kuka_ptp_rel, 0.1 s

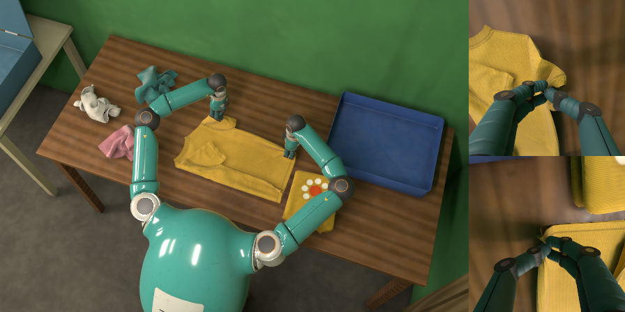R joints 126 67 -81 92 -78 90 56, 570 -184 51, 0 0 -100, -100 4 0, 0, tips 0 -3 142, 12 7 145, -12 6 145. L joints 137 55 -88 72 -73 93 29, 620 147 105, 0 1 -100, 95 -30 0, 0, tips 0 5 142, 12 -6 145, -12 -6 145. Torso joints 288. Base. Camera -332 -318 1775, 42 18 -89, 34 -94 -3

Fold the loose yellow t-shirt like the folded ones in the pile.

R: PTP_REL {A1 0.11, A2 0.46, A3 0.15, A4 0.79, A5 0.16, A6 0.14, A7 0.39}
L: PTP_REL {A1 0.61, A2 1.21, A3 0.16, A4 2.55, A5 0.43, A6 0.20, A7 3.60}
